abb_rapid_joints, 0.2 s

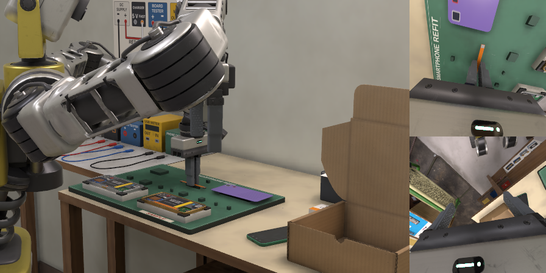R joints 124 55 -89 125 -58 101 -106, 300 -190 288, 0 0 -100, 0 100 0, 110. L joints 103 72 -123 92 93 -69 140, 420 439 30, 1 0 -100, -84 -54 -1, 6. Torso joints 373. Base. Camera 50 -1222 521, 23 95 -21, 97 -23 0
T_ROB_R: MoveAbsJ [123.7,55.0,-89.4,125.4,-57.5,101.1,-106.2], vmax, fine, tool0;
T_ROB_R: g_MoveTo 110.0;
T_ROB_L: MoveAbsJ [102.8,72.4,-122.8,91.7,93.1,-69.1,140.2], vmax, fine, tool0;
T_ROB_L: g_MoveTo 5.9;
Set_torso [373.1];
Set_base [0.0,0.0,0.0];

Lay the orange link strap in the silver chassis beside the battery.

T_ROB_R: MoveAbsJ [123.7,55.1,-89.4,125.5,-57.5,101.1,-106.2], vmax, fine, tool0;
T_ROB_L: MoveAbsJ [103.7,72.9,-122.1,91.8,94.0,-71.1,139.6], vmax, fine, tool0;
T_ROB_L: g_MoveTo 6.4;
Set_base [-0.1,0.0,0.0];
